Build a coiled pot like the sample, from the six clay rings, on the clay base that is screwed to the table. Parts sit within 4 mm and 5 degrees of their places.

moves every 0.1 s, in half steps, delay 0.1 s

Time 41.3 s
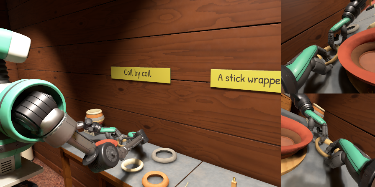C512 R474637540475589537483458589010t515536623i523560624m506560624r490540562l479539556e458591427 L456637552544590492411542484015t515468624i524439625m506440625r490460566l479461559e345592507

Ri499488496r500500497l500500498 Li500505500m500499500
Rr500500497l500500498 Lt501491497i499504498m500504498r500500499
Rl500500498 Lt502478493i498509496m500509496r500500497l500500498
Rr500501497l500501498 Lt503469487i497514493m499514493
L498498500t503470487i498515493r500500497l501500497
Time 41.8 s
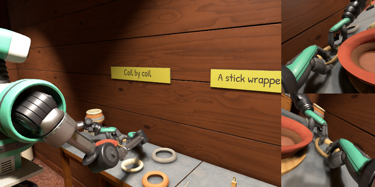C512 R474637540475589537483458589009t515535623i523559624m506560624r491540559l479540554e458591427 L456637552543590492411542484010t515467624i523441625m507442625r490460565l479461559e345592507

R500492500 L498492500i498516493m499514493r500500497
R500484500r499501499l500501498 L500484500i498515494r500500497l501500498
R500474500 L500474500r500500497l500500498
R500468500 L500468500r500500497l500500498
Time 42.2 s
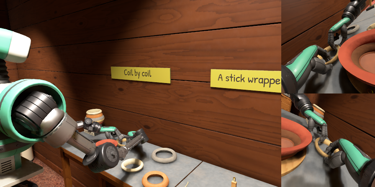C512 R474636540475589537483458589009t516535623i524559624m506560624r490541557l479541552e459591427 L456635552543590492411542483009t516466624i524441625m507442625r490460562l479461556e344592508

R500470500r500502499 L500470498
R500480498 L499478498i497516494r500499497l500499498
R500488500 L499486498500500500500
R500492500
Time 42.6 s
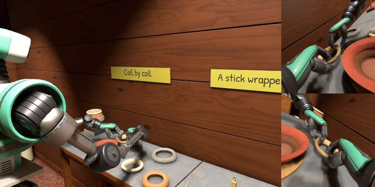C512 R474630540475590537483459589009t516535623i524560624m506560625r490543556l478541551e460590425 L456630552544590492411542483009t516465624i524441625m507442625r490460558l479460553e343591509

L500496500t502472488r500499499l500499498
hold
hold
Lr499499499
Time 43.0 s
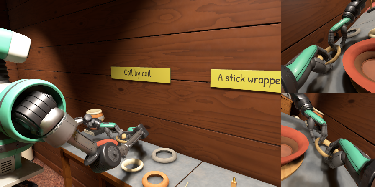C512 R474630540475590537483459589009t516536623i524560625m506560625r490543556l478541551e460590425 L456629552544590491411542483009t516465624i524441625m508442625r490458556l478459551e343591509

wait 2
R499488498502500499500t502524490i498488495 L499488498502500499500
R495474495505500497500 L497474495505500497500
R491456487507500496500 L491454487507500496500
R483442477510500494500 L483442477509502496500
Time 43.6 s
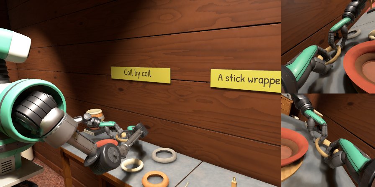C512 R474626539476589539482457589009t516535623i523559624m506560625r490543556l478541551e461590424 L455626551545589493411543484009t516466624i524441625m508442625r490458556l478459551e342592509

R468440457510500494500 L468440457509502496500
R452446438507500496500 L452446438507500496500
R441464425505500497500 L439464423505500497500
R436480418 L435480415
